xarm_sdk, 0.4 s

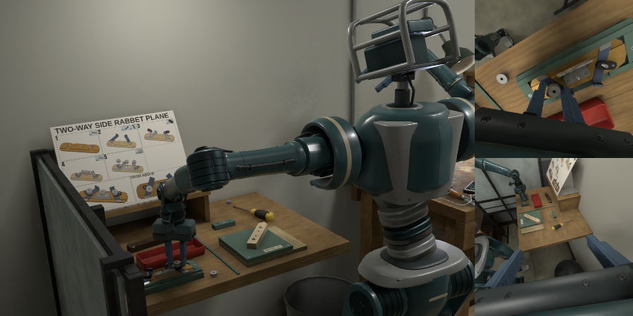R 466 -249 456, 14 81 -58, 99 -7 14, 110. L 301 548 51, 0 0 -100, 60 80 0, 28. Base. Camera -957 913 714, 88 -40 -27, -42 -90 -5
right.set_servo_cartesian([465.6, -248.6, 455.6, 166.0, -53.5, 97.6])
right.set_gripper_position(850)
left.set_servo_cartesian([300.6, 548.2, 50.9, -179.8, -0.1, 143.4])
left.set_gripper_position(213)
base.move(0.0, 0.0, 0.0)

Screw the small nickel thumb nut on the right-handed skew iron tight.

right.set_servo_cartesian([465.7, -248.5, 455.5, 166.0, -53.5, 97.6])
left.set_servo_cartesian([300.6, 548.3, 50.9, -179.9, -0.2, 155.2])
left.set_gripper_position(0)
base.move(-0.2, 0.0, 0.0)
